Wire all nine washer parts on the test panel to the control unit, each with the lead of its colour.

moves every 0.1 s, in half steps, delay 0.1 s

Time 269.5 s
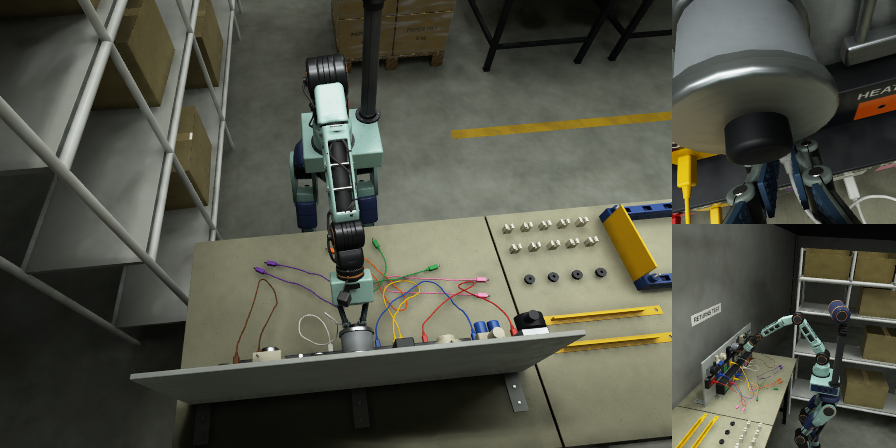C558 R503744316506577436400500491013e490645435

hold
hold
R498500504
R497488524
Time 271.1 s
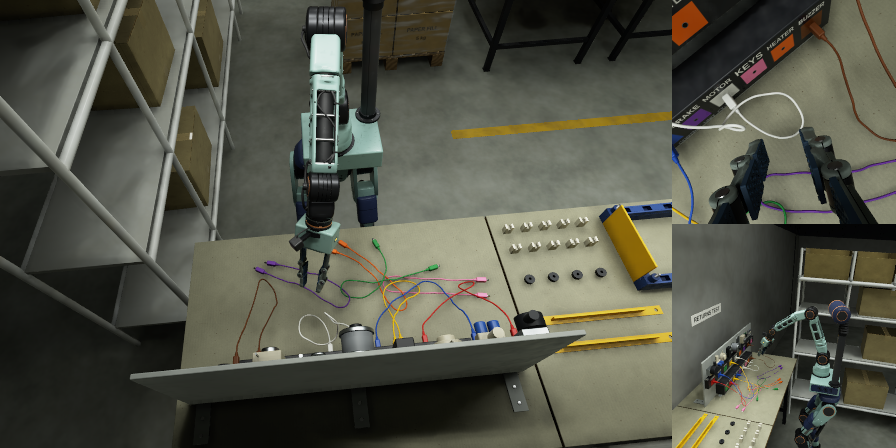C558 R473742357483590460409501541034e490632459

R429526545499564503500
R435526543498564504500
R440522540496564508500
R443522538495562511500e524514472
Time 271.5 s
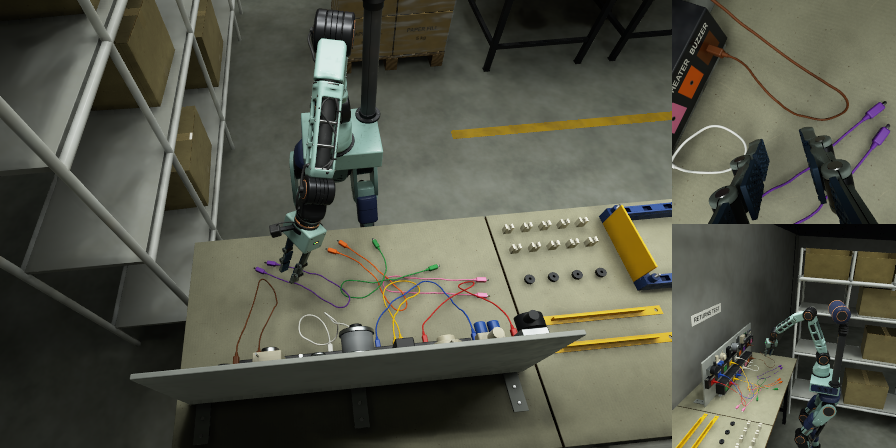C558 R458748367465590472439501579034e494633457

R446526538495562511500
R445528537496562512500
R448530534497562514500
R453536534498562516500
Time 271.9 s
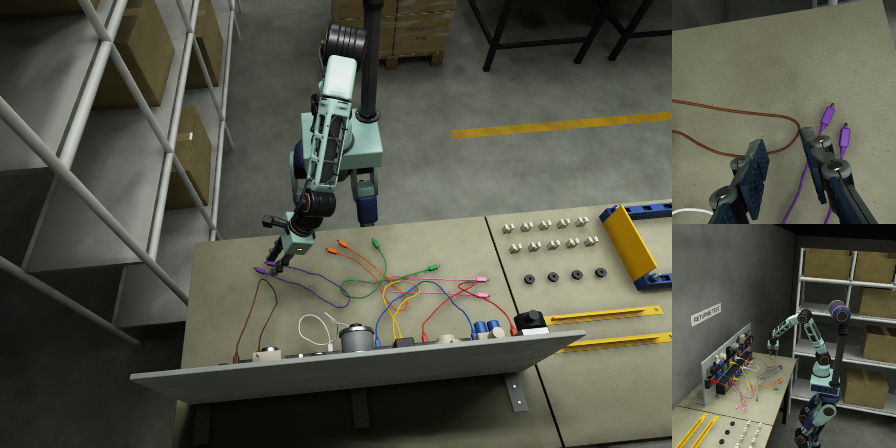C558 R446753376448585490481500598034e500637449

R454544533501562516500
R463554527502558513500
R473560521503552512500
R486560512503538508500
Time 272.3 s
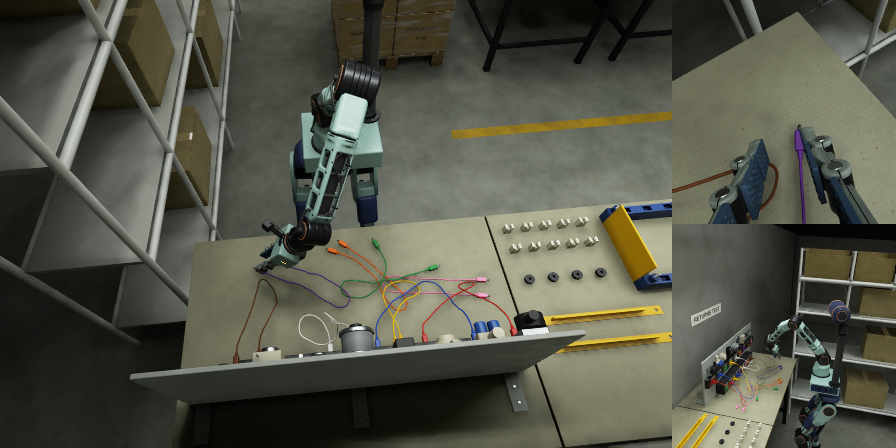C558 R437764382441579517527500596034e506649433

R498554504501520504500
R499532503499508503500
R500510500
hold
